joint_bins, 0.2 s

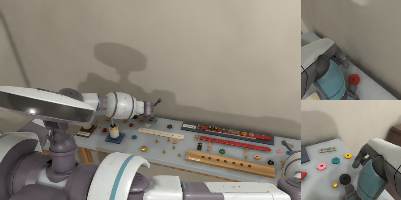R joints 86 72 -93 63 75 -20 65, 758 -783 841, 34 27 -90, 64 -77 1, 29, tips 24 24 133, 25 92 136, 9 54 93. L joints 103 13 -114 64 46 -66 142, 949 43 845, 37 -21 -91, -49 -87 0, 29, tips 24 -24 133, 24 -92 135, 9 -54 93. Torso joints 498. Camera -344 -437 1934, 78 28 -57, 29 -95 -7

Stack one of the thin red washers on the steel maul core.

128 128 128 128 128 128 128 62 128 128 128 128 128 128 128 128 128 123 123 129 116 128 132 124 47 128 126 128 128 131 128 128 128 128 128
